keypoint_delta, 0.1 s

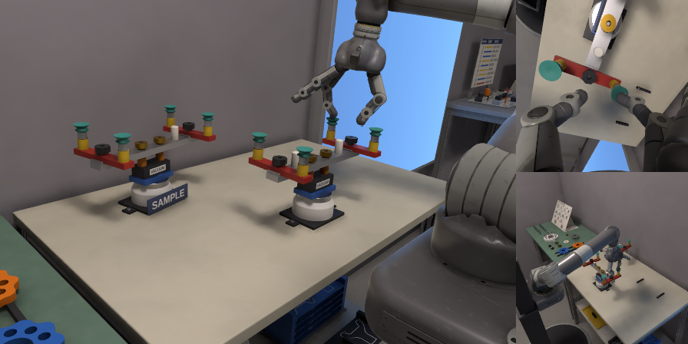R 228 210 1019, -10 99 3, -91 -10 41, 46, tips 0 -36 176, 30 124 157, 0 33 177, -30 124 157. Base. Camera 428, 2 34 94, 100 -6 0

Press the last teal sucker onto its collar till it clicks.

R500494498521501489488502504t500494500i500499501m500512504r500500500 B500500500
